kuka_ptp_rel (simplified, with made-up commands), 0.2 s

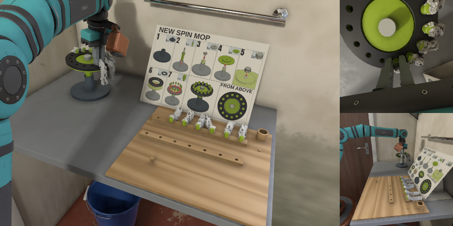R joints -11 19 74 4 84 119, 840 173 156, 3 8 -100, 95 -32 0, 13. Camera 53 -305 545, 80 20 -56, 28 -96 7

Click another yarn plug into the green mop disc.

PTP_REL {A1 -0.05, A2 0.24, A3 -0.61, A4 -0.18, A5 0.74, A6 0.08}
GRIP(0.3)
